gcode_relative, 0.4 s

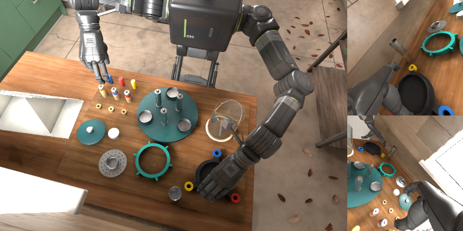R 450 -292 238, 1 -1 -100, 96 29 1, 73, tips 15 3 124, 24 91 125, 6 90 126, -10 40 66, -21 39 59. L 692 156 83, -1 0 -100, -80 60 1, 96, tips 15 33 109, 21 -127 109, 4 -128 111, -13 -128 107, -29 -120 89. Base. Camera 828 25 755, -44 -8 -89, -21 98 1

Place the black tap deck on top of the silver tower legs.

T1 G91 G1 X-12.9 Y-32.0 Z33.3 A0.3 B0.2 C0.4 S72.9
T2 G91 G1 X-0.7 Y-0.7 Z-0.8
